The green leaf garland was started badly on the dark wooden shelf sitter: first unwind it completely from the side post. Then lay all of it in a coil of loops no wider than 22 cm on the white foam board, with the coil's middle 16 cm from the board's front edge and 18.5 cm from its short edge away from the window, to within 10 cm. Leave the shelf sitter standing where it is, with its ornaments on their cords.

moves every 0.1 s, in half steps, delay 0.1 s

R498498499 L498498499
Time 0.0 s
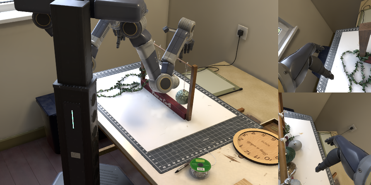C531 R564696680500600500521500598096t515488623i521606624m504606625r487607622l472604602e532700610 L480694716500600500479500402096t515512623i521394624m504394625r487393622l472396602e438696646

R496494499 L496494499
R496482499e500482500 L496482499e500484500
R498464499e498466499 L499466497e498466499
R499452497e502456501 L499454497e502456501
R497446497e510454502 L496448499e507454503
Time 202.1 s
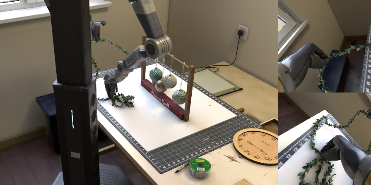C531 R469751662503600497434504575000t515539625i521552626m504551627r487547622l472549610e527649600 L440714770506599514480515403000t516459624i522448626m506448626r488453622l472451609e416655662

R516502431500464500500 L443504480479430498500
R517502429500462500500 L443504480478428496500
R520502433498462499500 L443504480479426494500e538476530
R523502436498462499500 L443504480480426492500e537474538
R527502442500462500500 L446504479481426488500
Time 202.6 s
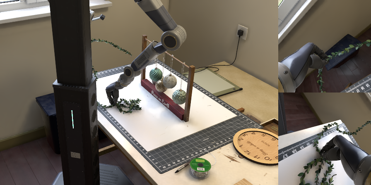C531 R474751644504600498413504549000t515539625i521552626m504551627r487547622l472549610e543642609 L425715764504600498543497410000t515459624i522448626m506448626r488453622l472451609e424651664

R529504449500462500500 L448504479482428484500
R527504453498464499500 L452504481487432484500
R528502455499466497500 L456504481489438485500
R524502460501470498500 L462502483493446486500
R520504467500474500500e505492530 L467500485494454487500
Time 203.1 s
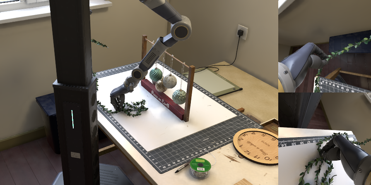C531 R482751630505600500401505514000t515539625i521552626m504551627r487547622l472549610e552637624 L410716758523597491590475463000t515459624i522448626m506448626r488453622l472451609e428645675

R515504472500478500500e503494519 L471500486495460490500
R517504474498482499500e503496510 L477502489497466490500
R512504481498488499500 L486500492500480494500
L493498495501494498500
hold
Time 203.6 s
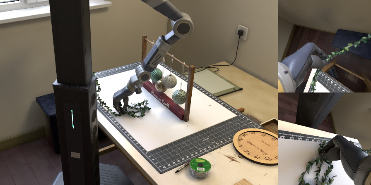C531 R485751623504600501400504495000t515539625i521552626m504551627r487547622l472549610e553635628 L404717756535594499594465496000t515459624i522448626m506448626r488453622l472451609e428643679

hold
hold
hold
hold
hold
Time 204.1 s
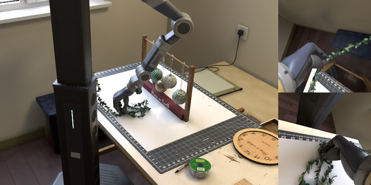C531 R486751623504600500400504495000t515539625i521552626m504551627r487547622l472549610e553635628 L404717756535594499594465496000t515459624i522448626m506448626r488453622l472451609e428643679

hold
hold
hold
hold
hold
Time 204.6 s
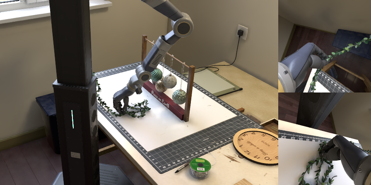C531 R486751623504600500400504495000t515539625i521552626m504551627r487547622l472549610e553635628 L404717756534594499594465496000t515459624i522448626m506448626r488453622l472451609e428643679

hold
hold
hold
hold
hold
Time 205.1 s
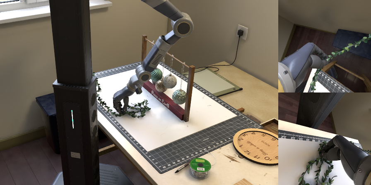C531 R486751623504600500400504495000t515539625i521552626m504551627r487547622l472549610e553635628 L404717756534594499594465496000t515459624i522448626m506448626r488453622l472451609e428643679

hold
hold
hold
hold
hold
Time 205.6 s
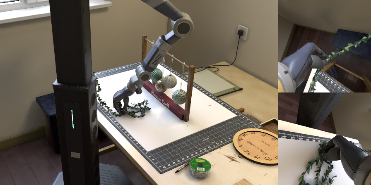C531 R486751623504600500400504495000t515539625i521552626m504551627r487547622l472549610e553635628 L404717756534594499594465496000t515459624i522448626m506448626r488453622l472451609e428643679

hold
hold
hold
hold
hold
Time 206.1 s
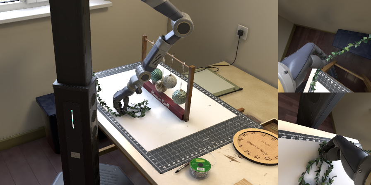C531 R486751623504600500400504495000t515539625i521552626m504551627r487547622l472549610e553635628 L404717756534594499594465496000t515459624i522448626m506448626r488453622l472451609e428643679

R503504497 L501500498
R506504491501498498500 L511500500499502502500
R510504485501494498500 L523498503501506503500
R513504479501490498500 L535498503500510504500
R515502474501488498500 L543498504500512504500
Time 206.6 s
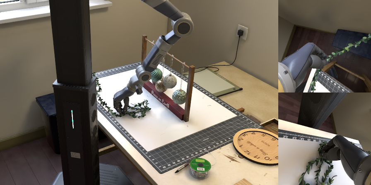C531 R486751622505600501400505493000t515539625i521552626m504551627r487547622l472549610e553635628 L406717756534594498594466494000t515459624i522448626m506448626r488453622l472451609e428643679

R518502471499484497500 L552498505500514504500
R517504468499484497500 L559498504502518507500
R518504464501482498500 L563498503502518507500
R522502461501480498500 L569498504502518507500e521486502
R522504461501480498500e503498499 L570498502502518507500
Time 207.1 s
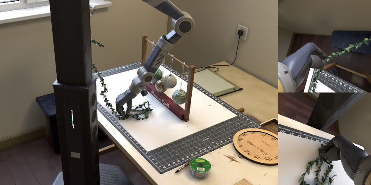C531 R491751614506600502403506478000t515539625i521552626m504551627r487547622l472549610e554634629 L421717758527596494594472480000t515459624i522448626m506448626r488453622l472451609e431642678

R521504463501480498500e501498496 L573496501502518505500
R522504461499482497500 L569498499504518506500
R520504465499484497500 L565498500504518506500
R519504469501484498500 L556498499502516505500
R515504472501486498500 L550498498503512503500
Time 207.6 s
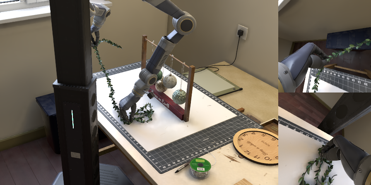C531 R496751605507600503408507462000t515539625i521552626m504551627r487547622l472549610e555633629 L441717758519598492591479463000t515459624i522448626m506448626r488453622l472451609e436638678

R514504475501488498500 L542498497501510503500
R510504480501492498500 L531498497501508503500
R507504488499496497500 L516498498
hold
hold
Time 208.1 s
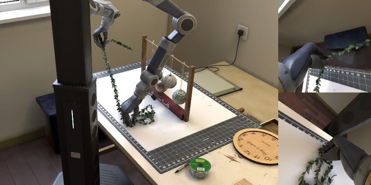C531 R499751600507600504412508454000t515539625i521552626m504551627r487547622l472549610e555633629 L451717758515598492588483456000t515459624i522448626m506448626r488453622l472451609e438635681

hold
hold
hold
hold
hold
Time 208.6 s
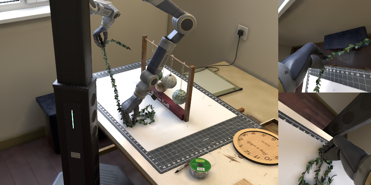C531 R499751600507600504412508454000t515539626i521552626m504551627r487547622l472549610e555633630 L451717758516598492588482456000t515459624i522448626m506448626r488453622l472451609e438635681

hold
hold
hold
hold
hold
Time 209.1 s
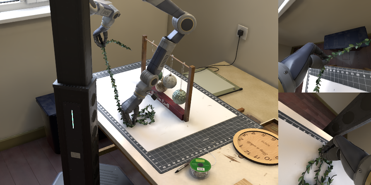C531 R499751600507600504412508454000t515539626i521552626m504551627r487547622l472549610e555633630 L451717758516598492588482456000t515459624i522448626m506448626r488453622l472451609e438635681

hold
hold
hold
hold
hold
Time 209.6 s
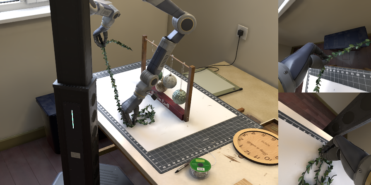C531 R499751600507600504412508454000t515539626i521552626m504551627r487547622l472549610e555633630 L451717758516598492588482456000t515459624i522448626m506448626r488453622l472451609e438635681

hold
hold
hold
hold
Rt501510497 L500498496
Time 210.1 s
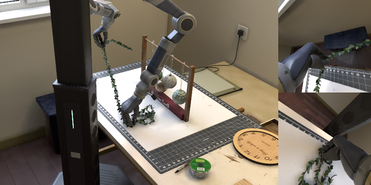C531 R499751600507600504412508454000t515539626i521552626m504551627r487547622l472549610e555633630 L451717758516598492588482456000t515459624i522448626m506448626r488453622l472451609e438635681

Rt501505498i500498499m500500499r500504500l499504500 L500498489
Rt500496499i500507500m500508499r500511500l499510500 L501498487
R499500497t500490499i500511499m500511498r500515501l500514500 L501498487
R499482497500504500500t500489499i500516500m500513499r501510500l500513500 L499498491500502500500
R497462497500510500500t500490499i500512499m500509500r500509500l500507500
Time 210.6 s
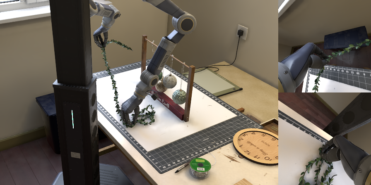C531 R499751600508600504412509454005t515536625i521557626m504557625r487557622l472558610e555633630 L452717756516598492588482456000t515459624i522448626m506448626r488453622l472451609e438636678

R496456499500518500500t499492500i500510500l501506500 L499500497
R496460499500524500500t499492501
R498464499499532502500t498493501
R498466499501540503500t499503500i500502501m500499500r500497500l500497500
R498470499502548501500t500512498i500497500m500497500
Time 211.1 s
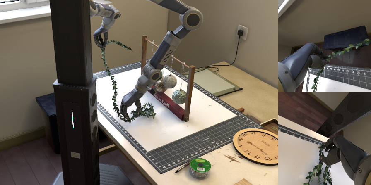C531 R499740600507600502404508472024t516527624i521567624m504565625r487565622l473568610e561624619 L452717756516598492588482455000t515459624i522448626m506448626r488453622l472451609e438637678

R496474499499558502500t502523494i500491498m500495498
R497478501499566502500t503525491i500487497m500494498
R497484501501570503500t499491502i500501501m500503500r500503500l500504500e431464352
R497490501501550503500i500505502e438478396
R498496499500526500500m500505502e463490451
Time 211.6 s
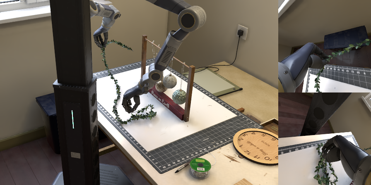C531 R499734600506600499404506528000t517547619i521560623m504560624r487563622l473565610e553613582 L452717755516598492588482455000t515459624i522448626m506448626r488453622l472451609e438637678

R498498499500516500500
R500498500500516500500
R498498499500514500500
R496498499500514500500
R496498499500516500500
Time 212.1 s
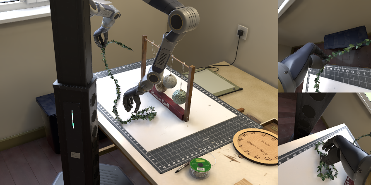C531 R499733600505600497412505546021t515529624i521565625m504565625r487565622l473568610e545611572 L452717756516598492588482455000t515459624i522448626m506448626r488453622l472451609e438636678

R498498499500516500500
R498498499502514501500
R498498499502514501500e487498489
R497498501502514501500e507500505
R498498499500514500500e525498518 L498498499
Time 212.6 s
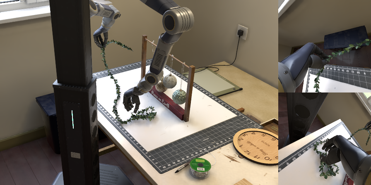C531 R499732601504600497419504559021t515529624i521565625m504565625r487565622l473568610e540610567 L452717755516598492588482455000t515459624i522448626m506448626r488453622l472451609e438636678

R499498497498520499500e524500520
R497498497500528500500e510500508
R499500497502534501500e498502499
R498500499503536499500e490502492
R498498499501536498500e484500487
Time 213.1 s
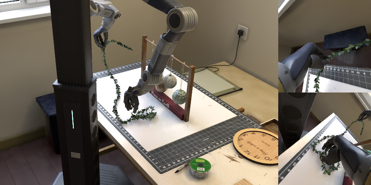C531 R499732600502600497435504576021t515529624i521565625m504565625r487565622l473568610e544610570 L452717756516598492588482455000t515459624i522448626m506448626r488453622l472451609e438637678

R498498499500536500500
R498498499502556501500e455500467
R497500501502584501500e423500450
R498500499502598501500
R496498499504598500500e376500449
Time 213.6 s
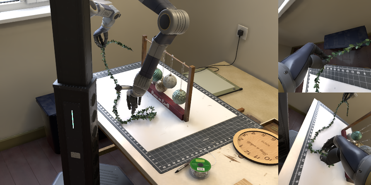C531 R499732601500600497481503598021t515529624i521565625m504565625r487565622l472568610e532610562 L452717756516598492588482455000t515459624i522448626m506448626r488453622l472451609e438637678

R496498499503590499500
R497500501503580499500
R499500502501568498500
R498500499501556498500e419504498
R498500499501534498500
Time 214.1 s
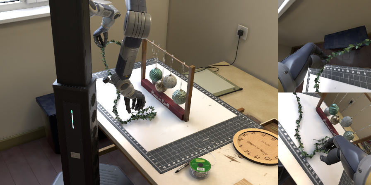C531 R499732601499600500559501581021t515529624i521565625m504565625r487565622l472568610e499610553 L452717755516598492588482455000t515459624i522448626m506448626r488453622l472451609e438636678

R498500499500512500500
hold
hold
R474516518500502500500i500499500m500499500r500499500l500499500
R449534536500504500500
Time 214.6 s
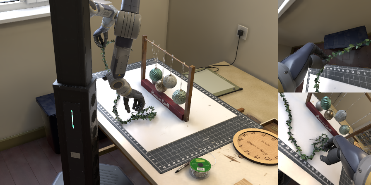C531 R498732601500600500571500570021t515529624i521565625m504565625r487565622l473568610e493610553 L452717755516598492588482455000t515459624i522448626m506448626r488453622l472451609e438637678

R435542545500506500500
R441536539500506500500t500501500
R470520522
hold
R500500496
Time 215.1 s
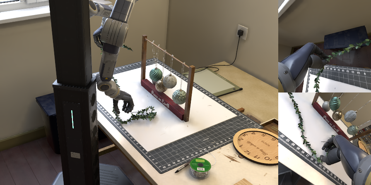C531 R486741611500600500574500567020t515529624i521564625m504565625r487565622l472567610e481621560 L452717756516598492588482455000t515459624i522448626m506448626r488453622l472451609e438637678

hold
hold
hold
hold
hold
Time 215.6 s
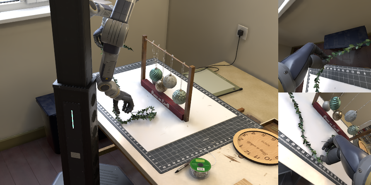C531 R486741610499600500574500567020t515530624i521564625m504565625r487565622l472567610e481621560 L452717755516598492588482455000t515459624i522448626m506448626r488453622l472451609e438637678

hold
hold
hold
hold
hold
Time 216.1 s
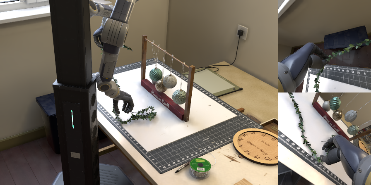C531 R486741610499600500574500567020t515530624i521564625m504565625r487565622l472567610e481621560 L452717755516598492588482455000t515459624i522448626m506448626r488453622l472451609e438637678

hold
hold
hold
hold
hold
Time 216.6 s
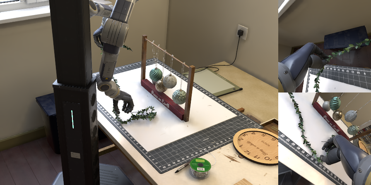C531 R486741610499600500574500567020t515530624i521564625m504565625r487565622l472567610e481621560 L452717755516598492588482455000t515459624i522448626m506448626r488453622l472451609e438637678

hold
hold
R487510510497492503500t500499500i500501500m500501500r500501500
R477522519491484507500
R480530518491484507500
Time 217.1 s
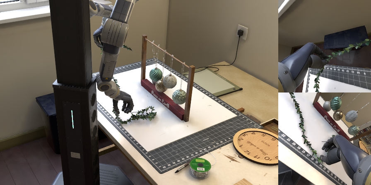C531 R485742611498600499572502569020t515530624i521564625m504565625r487565622l472567610e481621561 L452717755516598492588482455000t515459624i522448626m506448626r488453622l472451609e438637678

R487532512493488506500t500504500i500497500m500495500r500495500l500495500
R493532506i500496500r500494500l500494500e515528517
R498530499t500504500i500496500m500494500r500494500l500494500e518528516
R499518497t500504500i500496500m500494499r500494500l500494500
Ri500496500m500494500r500494500l500494500
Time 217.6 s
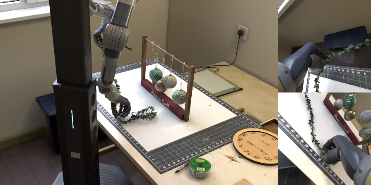C531 R481750614495600493566509575013t515533624i521561625m504560626r487560622l472562610e482628565 L452717756516598492588482455000t515459624i522448626m506448626r488453622l472451609e438636678

R498500499t500504500i500496500m500495500r500494500l500494500
Rt500504500i500495500m500495500r500494499l500494499
Rt500505500i500495500m500495500r500494499l500494499
Rt501506500i500494500m500495500r500494500l500494500
Rt501506500i500493500m500495500
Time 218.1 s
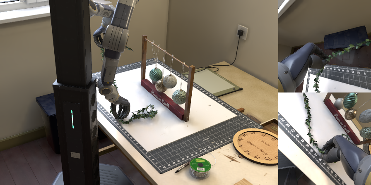C531 R481751614495600493566509575005t514535625i521557626m504553625r487552622l472554609e482629565 L452717755516598492588482455000t515459624i522448626m506448626r488453622l472451609e438636678

Ri500493499m500496500
Rt501503499i500492498
Rt503520493i499490496m501495497
Rt505534485i498483493m501491495
Rt507545475i497478488m501488492
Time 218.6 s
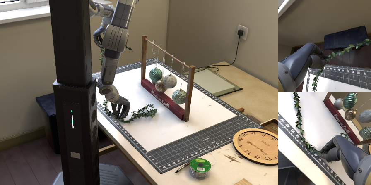C531 R481751614495600493566509575000t514537625i522550626m504548626r487547622l472549610e482629565 L452717755516598492588482455000t515459624i522448626m506448626r488453622l472451609e438636678

R501502498t507543476
hold
hold
Ri497480490m500486492
hold
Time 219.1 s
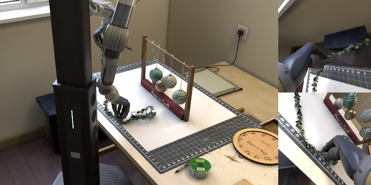C531 R482751614495600493566509575000t514543624i521548625m506550626r487547622l472549610e482628565 L452717755516598492588482455000t515459624i522448626m506448626r488453622l472451609e438636678

Rm500486492
hold
Rt508538478i497480489
Rt508536479
Ri497481490
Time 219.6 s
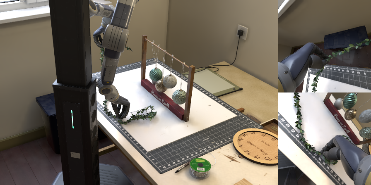C531 R481750614495600493566509575000t512549622i521546624m504549626r487547622l472549610e482628565 L452717755516598492588482455000t515459624i522448626m506448626r488453622l472451609e438636678

hold
hold
hold
hold
hold
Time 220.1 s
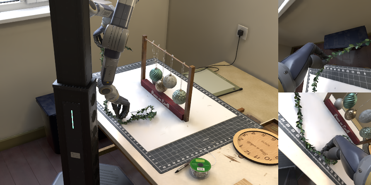C531 R481750614494600493566509575000t512550622i521546624m504550627r487547622l472549610e482628565 L452717755516598492588482455000t515459624i522448626m506448626r488453622l472451609e438636678

hold
hold
hold
hold
R500496500506492496500t507530482i497483491m501487493r500501500l500501500
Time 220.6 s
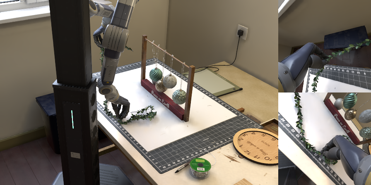C531 R481750614494600493566509575000t512550622i521546624m504550627r487547622l472549610e482628565 L452717755516598492588482455000t515459624i522448626m506448626r488453622l472451609e438636678

R498486499509484493500t505514492i499495497m500498497r500507500l498507501
R497484497512482492500t503490501i500511501m500510499r500513501l499514500
R497486497512482492500t502478502i500514500m499514498r500520501l500516500
R497492497509488495500i500519502r500514500
R498498499505494498500i500513501m500508500l501507499
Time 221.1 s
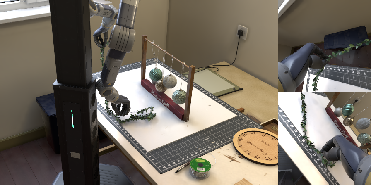C531 R481747614501600501556499583000t512545622i522553624m504558625r487559623l471561610e489628563 L452717756516598492588482455000t515459624i522448626m506448626r488453622l472451609e438637678

R498500499l501504499
R498500499501498498500
Rt500499500i499501500
hold
hold
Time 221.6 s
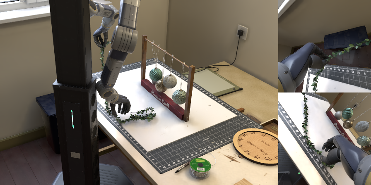C531 R481747614502600503553496585023t515528624i521566625m504566625r487567622l473569609e490628564 L452717756516598492588482455000t515459624i522448626m506448626r488453622l472451609e438637678

hold
R497508501t500502500i500498500m500499500r500498500l500498500
R494516504t500506499i500497499m500498499r500494500l500494500
R494518504t500504500i500495500m500495500l500495500
R498516499t500503500i500495500m500495500l500496500
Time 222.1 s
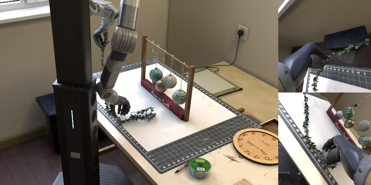C531 R481749615502600503553496585019t515531624i521564625m504565625r487563622l472565609e490630565 L452717755516598492588482455000t515459624i522448626m506448626r488453622l472451609e438637678

R499510497t500502501
Rt500503500i500499500m500500499
Rt500501500m500499500
Rt500503499i500498500m500498500r500496500l500496500
Rt500505498i500496499m500497500r500494500l500494500
Ri500495499r500494500
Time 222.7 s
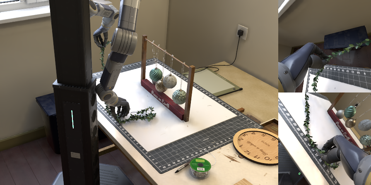C531 R481751615502600503553496585011t515534624i521560625m504560625r487560622l472562609e490632566 L452717755516598492588482455000t515459624i522448626m506448626r488453622l472451609e438636678

Rt500504499l500496500
Rt500499502i500499501m500498501r500501499l500501500
Rt500499502
Rt500498501m501500500r500498500l500499500
Rt500505499i500496499m500497499r500494500l500495500
